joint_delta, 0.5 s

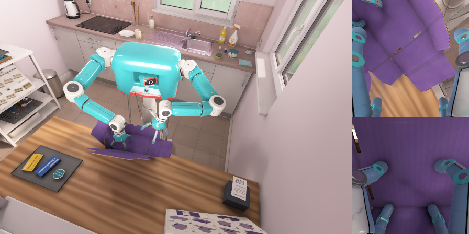R joints 74 31 -90 91 78 -70 35, 425 -91 875, 0 0 -100, 74 67 0, 86, tips 0 -50 123, 52 0 123, 0 50 123, -49 0 123. L joints 66 50 -64 116 82 -78 82, 390 118 1008, 1 -25 -97, -100 -7 0, 126, tips 0 78 120, 79 0 120, 0 -78 120, -78 0 120. Torso joints 532. Base. Camera 1042 236 1840, -69 0 -72, -10 99 10

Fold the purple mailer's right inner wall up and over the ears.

R489499507460503498543502t500501500i495500501m500502500r497500500 L501498500496501500498500t500500500i499500500m500500500r500500500 B500500500
